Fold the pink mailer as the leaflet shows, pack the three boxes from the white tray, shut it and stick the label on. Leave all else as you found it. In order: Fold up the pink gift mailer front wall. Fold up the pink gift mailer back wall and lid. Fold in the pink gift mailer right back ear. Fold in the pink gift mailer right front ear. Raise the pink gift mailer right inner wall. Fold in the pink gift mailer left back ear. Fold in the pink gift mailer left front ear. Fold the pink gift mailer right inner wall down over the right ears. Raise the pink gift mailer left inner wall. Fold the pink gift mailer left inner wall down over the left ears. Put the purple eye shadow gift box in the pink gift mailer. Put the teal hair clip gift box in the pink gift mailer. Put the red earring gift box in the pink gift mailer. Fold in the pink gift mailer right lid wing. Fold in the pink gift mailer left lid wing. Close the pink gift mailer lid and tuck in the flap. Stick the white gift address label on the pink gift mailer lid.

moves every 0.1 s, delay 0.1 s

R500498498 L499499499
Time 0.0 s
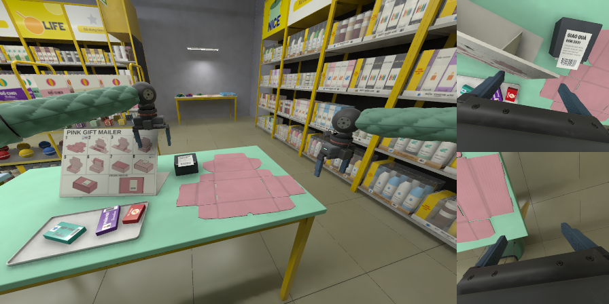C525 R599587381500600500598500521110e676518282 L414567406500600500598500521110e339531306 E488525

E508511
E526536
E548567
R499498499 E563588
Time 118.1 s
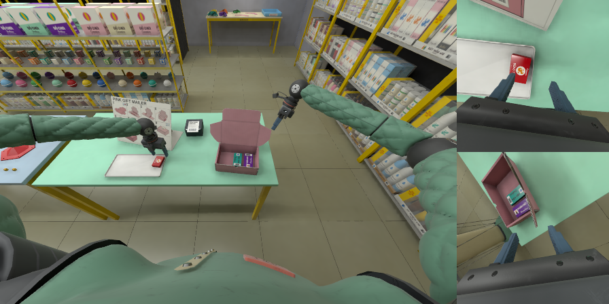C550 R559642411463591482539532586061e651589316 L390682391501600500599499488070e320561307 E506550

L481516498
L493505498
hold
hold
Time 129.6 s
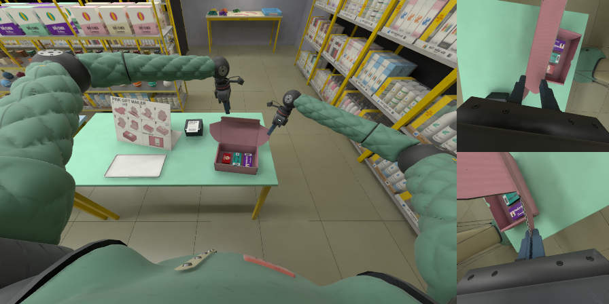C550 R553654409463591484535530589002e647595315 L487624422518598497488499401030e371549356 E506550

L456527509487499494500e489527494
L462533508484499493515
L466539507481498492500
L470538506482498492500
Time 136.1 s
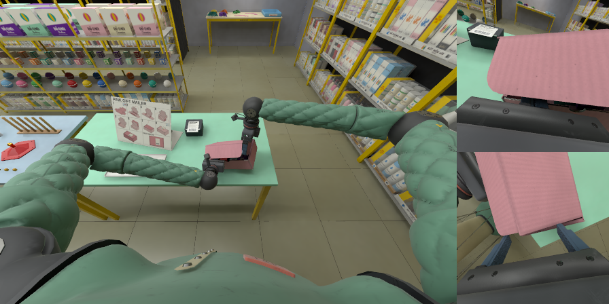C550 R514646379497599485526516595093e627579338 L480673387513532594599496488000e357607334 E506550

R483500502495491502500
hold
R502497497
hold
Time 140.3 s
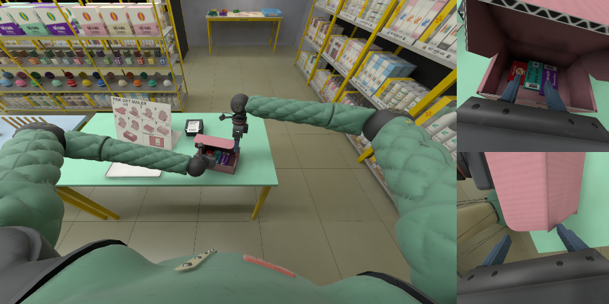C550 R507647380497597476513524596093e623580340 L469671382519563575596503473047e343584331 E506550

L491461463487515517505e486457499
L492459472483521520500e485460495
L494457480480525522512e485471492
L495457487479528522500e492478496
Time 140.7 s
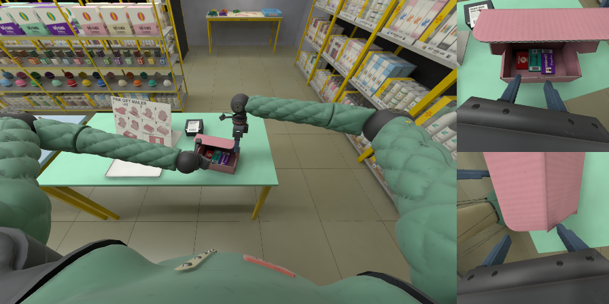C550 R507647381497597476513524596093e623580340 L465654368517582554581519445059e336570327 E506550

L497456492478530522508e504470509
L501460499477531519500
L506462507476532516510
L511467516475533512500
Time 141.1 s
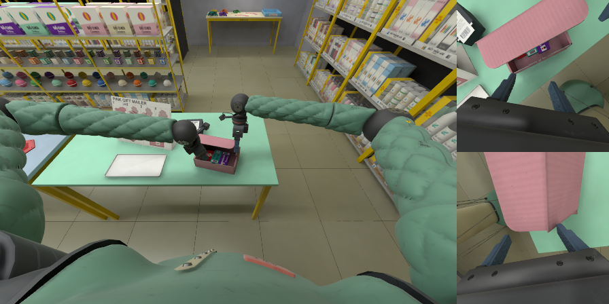C550 R507647381497597476513524596093e623580340 L464640367510596524550516415076e340556333 E506550

L515470522475534509509
L516475526474533507500
L516480528473532506505
L515498530474526504500
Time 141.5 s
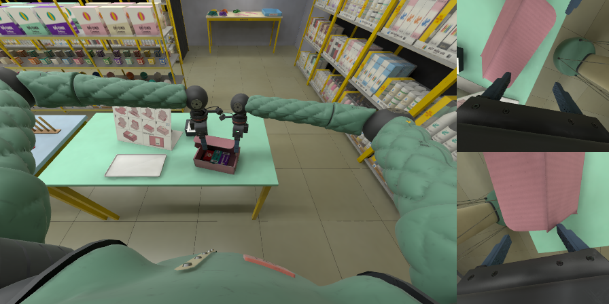C550 R507647380497597476513524596093e623580340 L469629376500599486505486401091e354548345 E506550

L516515532474519503500e558518538
L515531531476512503500e558527534
L514533529480509502500e556530529
L509525518487505501500e540525519
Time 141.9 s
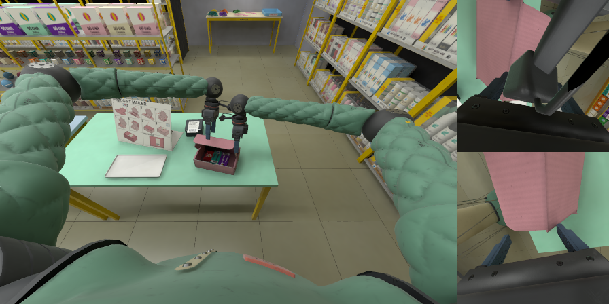C550 R507648380497597476513524596093e622580339 L475639390488586450481449416091e375557358 E506550

L504508507495502501503
hold
R500498497
hold
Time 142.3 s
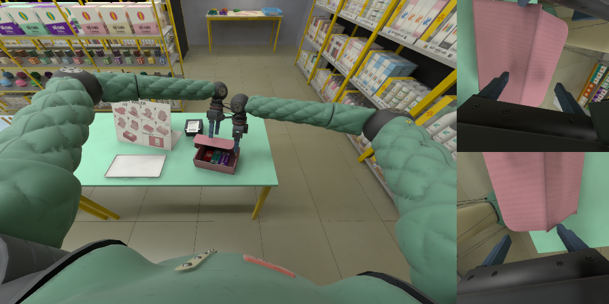C550 R507647379497597476513524596093e622580339 L476641392486583446480445419094e378558359 E506550

hold
hold
hold
L502510499502500499494
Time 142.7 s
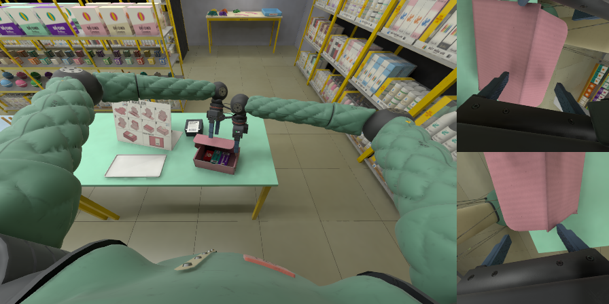C550 R507647380497597476513524596093e622580339 L476641393486584447480445419094e379559360 E506550

L502519498504500498490
L501522498504500499500
L500516497503500499500
L500511495505500499500
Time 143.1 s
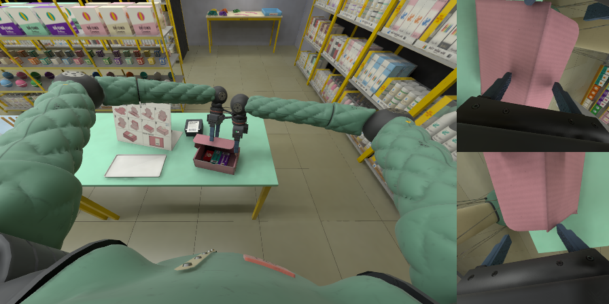C550 R507647380497597476513524596093e622580339 L477648392488586450479449417084e378563359 E506550

L499509491508500498500e496502498
L498509489511500497500
R503499500500500500483 L497509488512500497500
R518501507500501500500 L498509488512500497500
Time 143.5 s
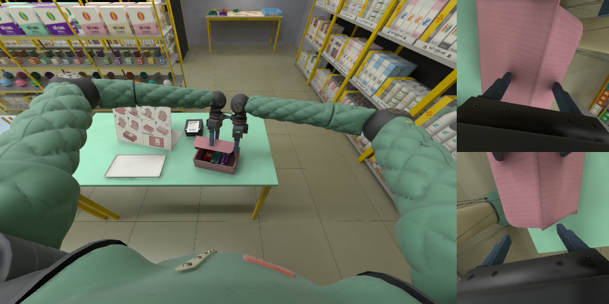C550 R507647380497597476513524596090e623580339 L476653389491592463477462411084e372562356 E506550

R533504517500502500460 L498510489512500497500
R533511531501504500468 L499511490511500497500
R523517544501506500460e492507503 L499510490511500498500
R512522550501506500500e479508511 L499507493507500498500
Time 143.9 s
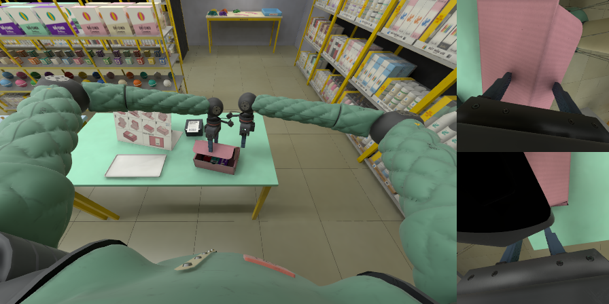C550 R518652392495597477518524596023e626581337 L475658385495597478476478405084e366563353 E506550

R504524551501506499486
R486526544
R471526536501502500500
R460527529
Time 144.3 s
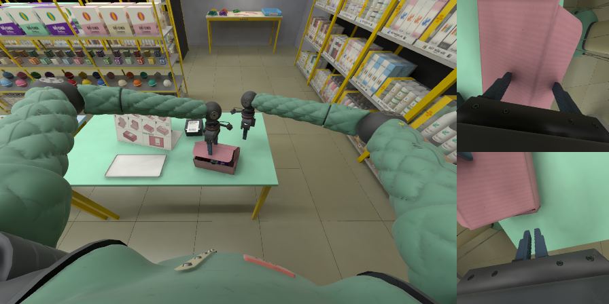C550 R516661409495597477523524594008e613585343 L475658385496598481476480405084e365563352 E506550

R455528525e438517520
R453528517
R451529510501500500503
R454531500501500500503
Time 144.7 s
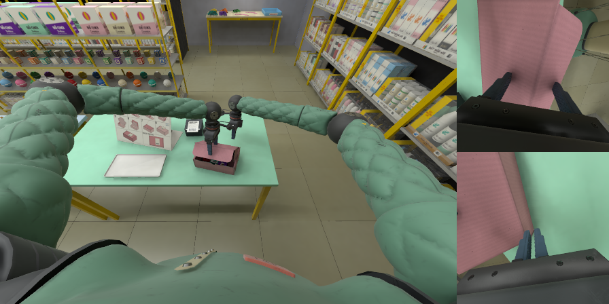C550 R499673418494597477524523594008e592592349 L475659384496598481476480405084e365563352 E506550

R460529492501500500503
R476518492501500500497
R491505495
hold
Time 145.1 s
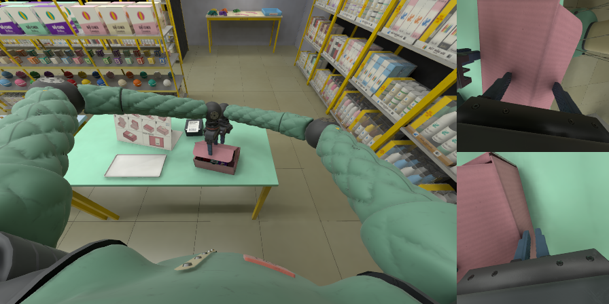C550 R486683417495597478524523594011e583597349 L475659384496598481476480405084e366563352 E506550

hold
hold
hold
hold
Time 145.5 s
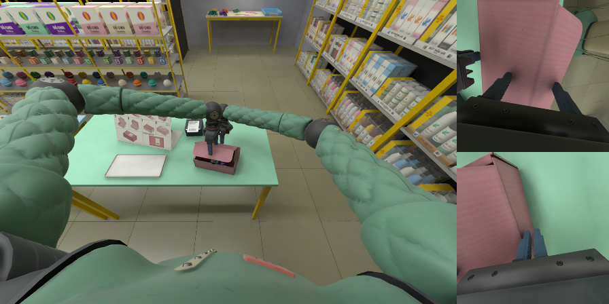C550 R485683417495597478524523594007e583597349 L475659384496598481476480405084e366563352 E506550

R500499497 L500502499506500499495
R500499496 L501504499513500498487
R500498496 L501506499518500496500e491502494
L502507500521500495490e490504493
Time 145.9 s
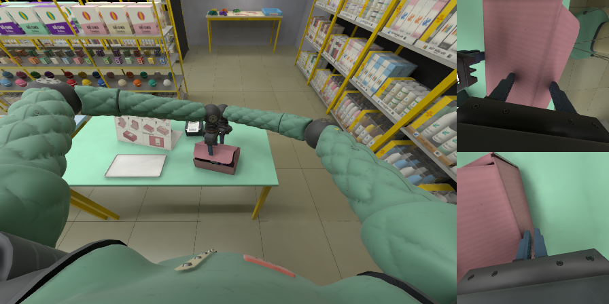C550 R485683416495597478524523594007e583598349 L475660384499600495475495403071e363563350 E506550

Re490500502 L501508502522500494500e488508491
L502508503523500494491e490513491
L502507504522500494500
L502506504520500495496
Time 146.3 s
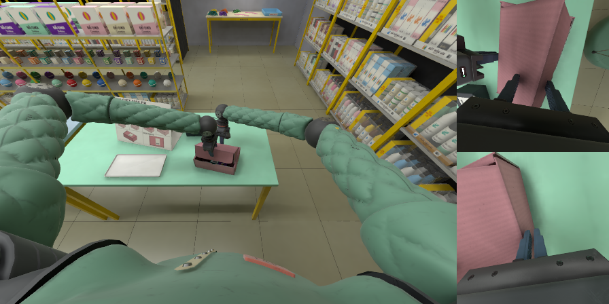C550 R485683417495597478524522595007e583597350 L476664386507596526476527407053e357566346 E506550

L502507502518500496497
L501510499516500496500
L500513496515500496500
L499516495516500496503
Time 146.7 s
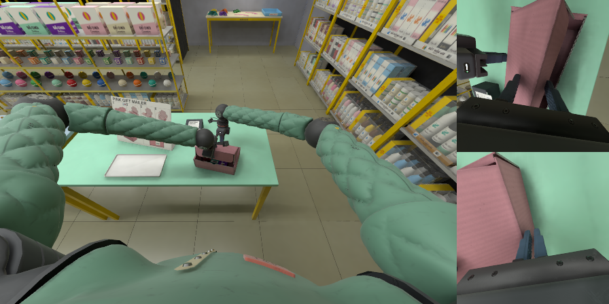C550 R485683417495597478524522595007e583597350 L476667386512588547478548415051e353573342 E506550

L499517494515500497500e497525492
L499518493510500498518e499521494
L498515489494500502500e506502504
L497512485477500506509
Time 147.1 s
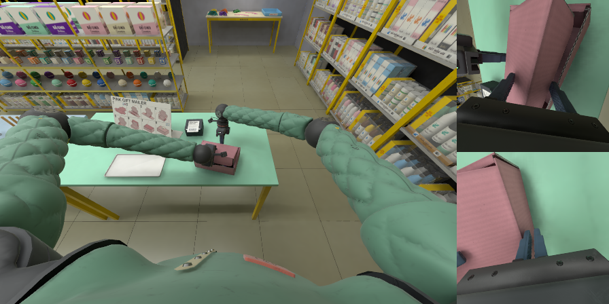C550 R485683417495597478524523594007e583597350 L475674383514582555480557421072e353579340 E506550

L497512484469500508500
R501497500 L498511486470500508500
R503481504 L498509490475499506500
R507462508501500500503 L499507493480500505500
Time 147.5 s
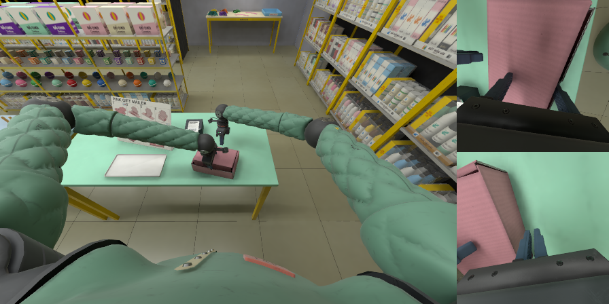C550 R485681417495597478524523594007e583596350 L474677379506598521476522405080e357572345 E506550

R520458502502500500503 L499506495487500504500
R533468490503500499503e532484497 L500506496492500502500
R544478480504500499500e545487491
R545482477504500499496e545490488 L500503497495500502477e508500506
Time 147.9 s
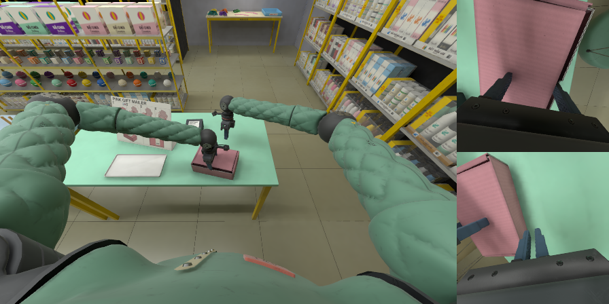C550 R497667415496598482524518595010e599588349 L474679378504599513475513404082e360572347 E506550

R542489472504500499500e543495485 L497489505
R537492467505500499490e542496483 L493472516495500502472
R523500460506500498500e534499484 L481471528500499500500
R511506455506500498500 L469476536507499498495
